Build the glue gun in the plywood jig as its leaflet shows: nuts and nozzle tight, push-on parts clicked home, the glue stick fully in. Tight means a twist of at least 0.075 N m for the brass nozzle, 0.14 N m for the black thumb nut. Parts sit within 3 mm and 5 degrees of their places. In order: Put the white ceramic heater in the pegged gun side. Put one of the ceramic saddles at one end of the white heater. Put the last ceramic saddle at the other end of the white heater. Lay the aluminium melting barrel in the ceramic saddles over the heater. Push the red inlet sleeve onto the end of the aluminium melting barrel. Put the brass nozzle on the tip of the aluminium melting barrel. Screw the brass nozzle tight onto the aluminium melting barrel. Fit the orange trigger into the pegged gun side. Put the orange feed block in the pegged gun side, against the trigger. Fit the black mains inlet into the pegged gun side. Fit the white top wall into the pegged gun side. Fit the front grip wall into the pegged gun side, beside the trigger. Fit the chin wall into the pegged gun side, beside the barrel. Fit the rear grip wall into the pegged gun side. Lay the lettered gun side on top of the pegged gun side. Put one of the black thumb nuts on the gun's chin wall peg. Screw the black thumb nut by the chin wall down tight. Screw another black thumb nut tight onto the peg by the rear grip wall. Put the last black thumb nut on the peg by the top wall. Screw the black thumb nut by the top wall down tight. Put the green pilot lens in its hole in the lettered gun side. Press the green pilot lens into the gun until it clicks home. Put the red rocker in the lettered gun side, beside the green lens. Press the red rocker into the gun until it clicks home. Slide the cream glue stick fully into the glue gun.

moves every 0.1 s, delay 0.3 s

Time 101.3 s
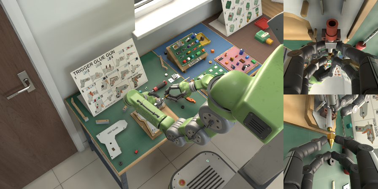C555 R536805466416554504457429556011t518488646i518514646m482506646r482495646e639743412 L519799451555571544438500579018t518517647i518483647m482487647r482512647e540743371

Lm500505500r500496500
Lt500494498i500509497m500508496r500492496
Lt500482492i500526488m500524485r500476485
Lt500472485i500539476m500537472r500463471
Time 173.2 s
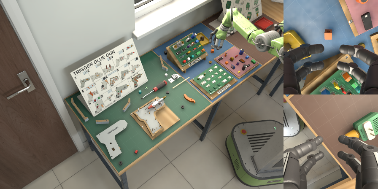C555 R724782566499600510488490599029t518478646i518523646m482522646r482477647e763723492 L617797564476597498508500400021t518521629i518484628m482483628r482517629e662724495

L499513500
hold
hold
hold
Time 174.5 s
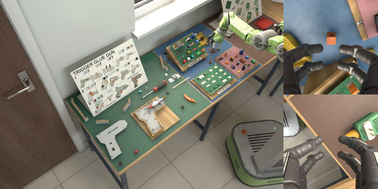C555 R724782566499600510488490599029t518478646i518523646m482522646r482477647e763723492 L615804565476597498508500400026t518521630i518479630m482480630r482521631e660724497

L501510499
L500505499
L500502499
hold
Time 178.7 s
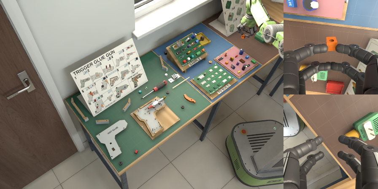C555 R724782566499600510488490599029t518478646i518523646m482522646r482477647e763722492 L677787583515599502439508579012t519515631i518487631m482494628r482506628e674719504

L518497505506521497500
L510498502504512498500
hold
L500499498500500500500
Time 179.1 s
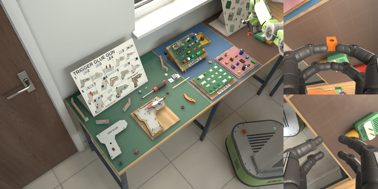C555 R724782566499600510488490599029t518478646i518523646m482522646r482477647e763722492 L689785587523597503485501599012t519515631i518487631m482494628r482506628e677719507

hold
hold
B495506504
B485516510
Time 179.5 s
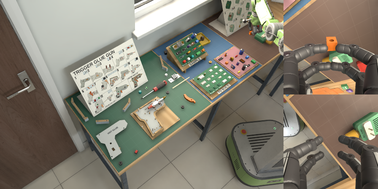C555 R724782566499600510488490599029t518478646i518523646m482522646r482477647e763722492 L690785587524597503489500599012t519515631i518487631m482494628r482506628e678719507

B474528517
B466536522
L495496494 B461542526
B458544527
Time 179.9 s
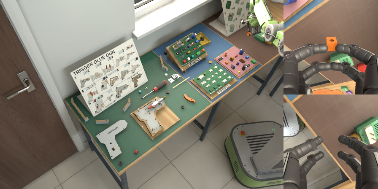C555 R717783561498600509485491598029t518478646i518523646m482522646r482477647e756722486 L683786581523597503486500599012t519515631i518487631m482494628r482506628e671719499

Li501509496 B460542526
B466536522
B475527517
B485517510
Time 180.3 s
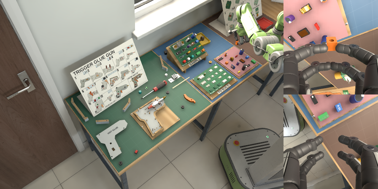C555 R694782541498599510479490597029t518478646i518523646m482522646r482477647e742722473 L658785558524597505479500598012t519515631i518487631m482494628r482506628e655719482

Li501509495 B494507505
Lt499493496i501509496 B498506503
Li501509496 B498511505
Li501509496 B496520509
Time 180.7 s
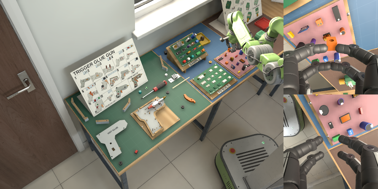C555 R681782528498599510474490596029t518478646i518523646m482522646r482477647e729722461 L644785545524597507475500597012t519515631i518487631m482494628r482506628e643719466

Lt500494496i502509495 B495528513
Li501509495 B493535516
Li501509496m500502499 B491541519
Li501509496 B489547522
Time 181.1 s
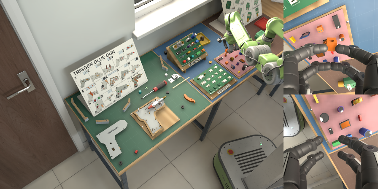C555 R672783526497600509472490596029t518478646i518523646m482522646r482477647e721722458 L635785541523597506473500596012t518515631i518487631m482494628r482506628e634719460

Li501509496 B489552524
Li501509496 B488557526
Li501509496 B487560528
Li501509496 B486563530
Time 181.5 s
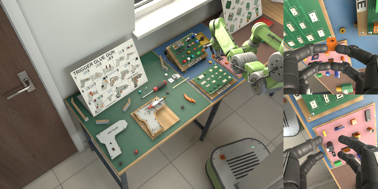C555 R650782516497600509467490594029t518478646i518523646m482522646r482477647e706722453 L613785529523597508468500595012t518515631i518487631m482494628r482506628e620719451

Li501509496r500498499 B485565531
Li501509495 B485567531
Li501509495 B485568531
Li501509496 B485567531
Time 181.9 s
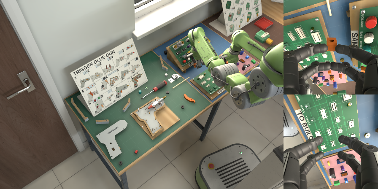C555 R614782496496600509458490590029t518478646i518523646m482522646r482477647e673722437 L575785506522597510459500591012t518515631i518487632m482494628r482506628e587719426

Li501509496 B485565530
Li501509496 B486563529
Li501509495 B487561528
Li501509495 B487557527
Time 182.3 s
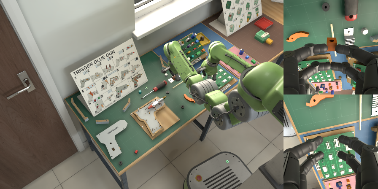C555 R585782477496600509451490587029t518478646i518523646m482522646r482477647e652722425 L545785483521597512452500588012t518515631i518487632m482494628r482506628e567719408

Li501509495 B488552525
Lt500495497i501509495 B490546522
Li501509495 B492541519
Li501509495 B493534516
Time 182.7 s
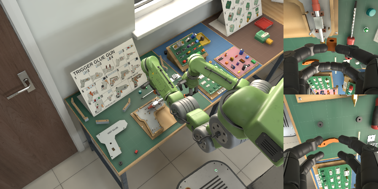C555 R554782452495600508444490582029t518478646i518523646m482522646r482477647e622722404 L514785455520597514444500583012t518515631i518487632m482494628r482506628e539719379

Li501509495 B494527512
Li501509495 B496520509
Li501509495 B497513506
Li501509495
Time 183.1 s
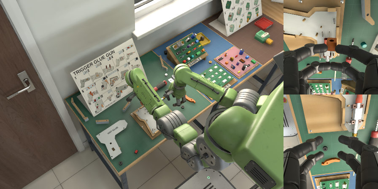C555 R538782438495600508440490579029t518478646i518523646m482522646r482477647e609722394 L498785439520597515440500580012t518515631i518487632m482494628r482506628e527719365

Li501509494
Li501509494
Li501509495
Lt500494497i501509495
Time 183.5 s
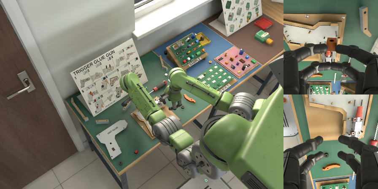C555 R535782435494600508439490579029t518478646i518523646m482522646r482477647e606722391 L495785435519597515439500580012t518515631i518487632m482494628r482506628e525719361

Li501510494m500503498r500497498
Li501510494
Li501510494
Li501510495
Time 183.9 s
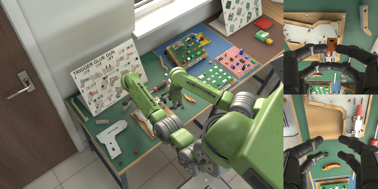C555 R536782435494600508439490579029t518478646i518523646m482522646r482477647e606722391 L495785436519597515440500580012t518515631i518487631m482494628r482506628e525719361

hold
hold
R506501504499492498500 L493499493
R513503509498483495500 L485499487
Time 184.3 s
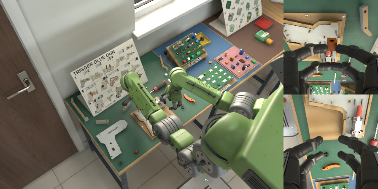C555 R536782435494600508439490579029t518478646i518523646m482522646r482477647e606722391 L495785436519597515440500580012t518515631i518487631m482494628r482506628e525719361

R518505513496475493500 L480499483
R521507515494471493500 L479499482
R524508518493466493500 L481499484
R527509521491461492500 L485498487
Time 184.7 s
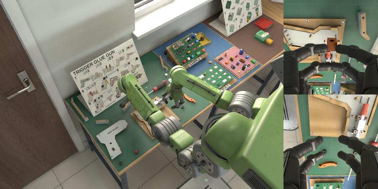C555 R540784438499600504423496564029t518478646i518523646m482522646r482477647e605722393 L490785432519597515439500580012t518515631i518487631m482494628r482506628e523719359

R529509523489458493500 L492498492
R530509523488458494500
R531510523487458495500
R530510523485458496500
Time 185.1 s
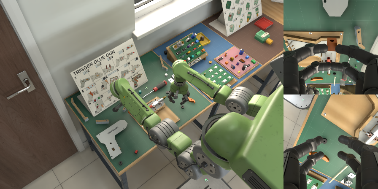C555 R549787446509599495403510522029t518478646i518523646m482522646r482477647e604722398 L484785426519597515440500580012t518515631i518487631m482494628r482506628e521720357

R528511521484460498500
R525512519485463499500
R521514515486468500500
R516514511488474500500
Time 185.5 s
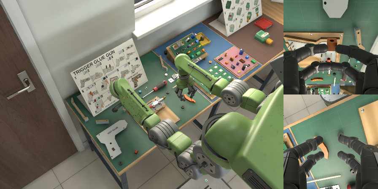C555 R563792456523596482412512454029t518478646i518523646m482522646r482477647e601721411 L484785426519597515440500580012t518515631i518487631m482494628r482506628e520720357

R511516507492482500500
R505516503496490500500
R502511500499496500500
hold
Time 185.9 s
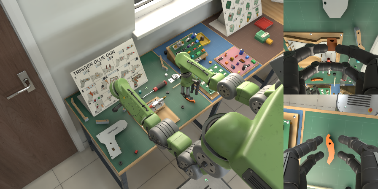C555 R570799462531592475436501423029t518478646i518523646m482522646r482477647e598721419 L484785426519597515440500580012t518515631i518487631m482494628r482506628e520720357

hold
hold
hold
hold
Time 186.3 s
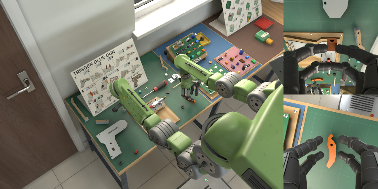C555 R571802462532591475439500421029t518478646i518523646m482522646r482477647e597722420 L484785426519597515440500580012t518515631i518487631m482494628r482506628e520720357

L500500499
R500499498
hold
hold
hold
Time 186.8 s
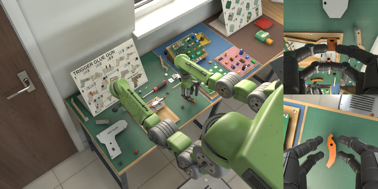C555 R571802462532591475438500421029t518478646i518523646m482522646r482477647e597722419 L483785426519597515440500580012t518515631i518487631m482494628r482506628e520720357

R501506499e497493505 Le499493501
R501512499
R501513499
R501512499500499501500t500502500i500498500m500498500r500503500 L501500498
R501506499t500504500i500496500m500496500r500505500
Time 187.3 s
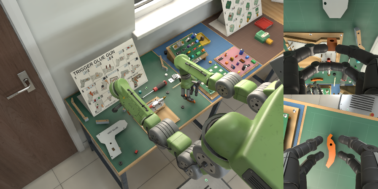C555 R571804461532591475438500421029t518478646i518523646m482522646r482477647e596720421 L483785426519597515439500580012t518515631i518487631m482494628r482506628e520718357

R501502499t500504500m500496500
Rt500504500i500496500m500496500r500505500
Rt501504500i500496500m500496500r500505500
Rt501504500i500496500m500496500r500505500
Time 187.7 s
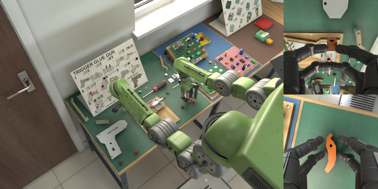C555 R571808462532591475439499421023t518481646i518520646m482520646r482481647e596721421 L483785426519597515440500580012t518515631i518487631m482494628r482506628e520718357

Rt500504500i500496500m500496500r500505500
Rt500504500i500496500m500501500r500501500
Rt500504501i500496501m500501500r500500499
R501499499t500504500i500496500r500500499
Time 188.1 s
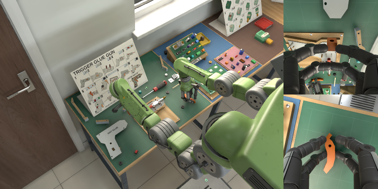C555 R571808462532591475439500421014t519486646i518516646m482516647r482485647e596721421 L484785426519597515440500580012t518515631i518487631m482494628r482506628e520718357

Rt500505500i500495500
Rt500505500i500495500
Rt500504500i500495500
Rt500501500i500499500m500498500
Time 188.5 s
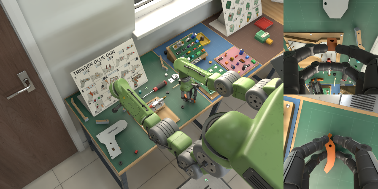C555 R571808462532591475439500421004t519491647i518511647m482517647r482485646e596721421 L484785426519597515440500580012t518515631i518487631m482494628r482506628e520718357

Rt500504498i500493497m500492498r500507498
Rt500510495i500486493m500484494r500515495
Rt500510495i500485493r500515494
Rt500502498i500496498m500496498r500504498
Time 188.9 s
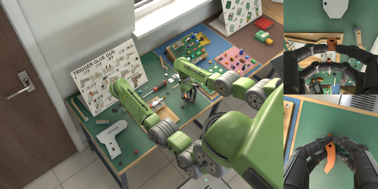C555 R571808462532591475439499421000t519494647i518508647m482517647r482485646e596721421 L484785426519597515440500580012t518515631i518487631m482494628r482506628e520718357

Rt500501499i500497499r500503499
R501497499t500501499
R500487499i500497498
R499476498501503500500
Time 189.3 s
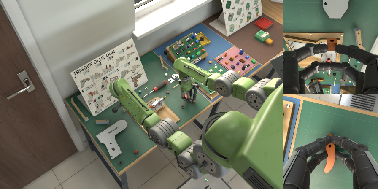C555 R571808462532591475439500421000t519495646i518507646m482515646r482486646e596721421 L484785426519597515440500580012t518515631i518487631m482494628r482506628e520718357

R494471495506513500500
R488472491510524500500
R479476487513534501500i500497499
R471480484514540502500e504498482
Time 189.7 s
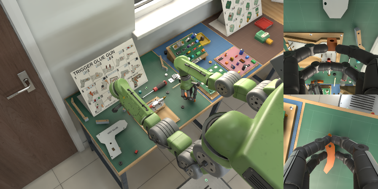C555 R570802462531592475436501423000t519494646i518507646m482515646r482486646e598720418 L483785426519597515440500580012t518515631i518487631m482494628r482506628e520718357

R466486482513544503500e503501482
R464489482512545505500
R463492482510546506500
R463492481508546507500
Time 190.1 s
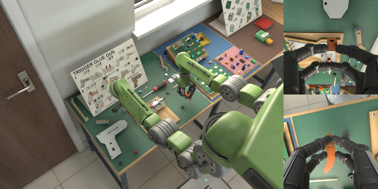C555 R560792456517597482407510465000t519494646i518507646m482515646r482486646e600720410 L484785426519597515440500580012t518515631i518487631m482494628r482506628e520718357

R463492481506546508500
R464492481504546509500
R464492481502546510500 Lt500493496i500509496m500503499
R463493481500546511500
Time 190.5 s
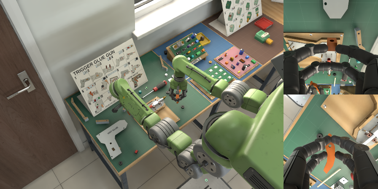C555 R543789449500600490405503531000t519494646i518507646m482515646r482486646e601720403 L483785426519597515440500580012t518515631i518487631m482494628r482506628e520717357

R463493481498546512500
R463494481497546513500t500503499i500496498
R465499482495543513500
R468505484494540514500 Lt501495497i500509495m500502499r500498499
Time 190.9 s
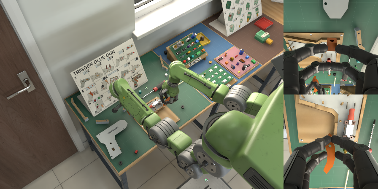C555 R527786442482598499445491583000t519494646i518507646m482515646r482486646e601720397 L483785426519597515440500580012t518515631i518487632m482494628r482506628e520717357

R476513487493535513500i500496499
R485520491494529511500 L501499500
R494524496496517507500t500502499i500497499
R499523498
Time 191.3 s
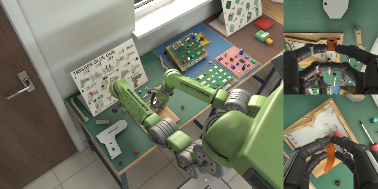C555 R512787435466594508504493600000t519495646i518507646m482515646r482486646e601721393 L483785426519597515440500580012t518515631i518487632m482494628r482506628e520717357

R501514500
hold
R502500500
hold
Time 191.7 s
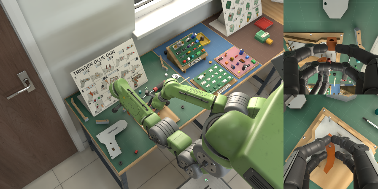C555 R509796433461592510525500597000t519494646i518508646m482515646r482486646e601724392 L483785426519597515440500580012t519515631i518487632m482494628r482506628e520717357

Rt500503499i500496498
hold
hold
Rt500502499
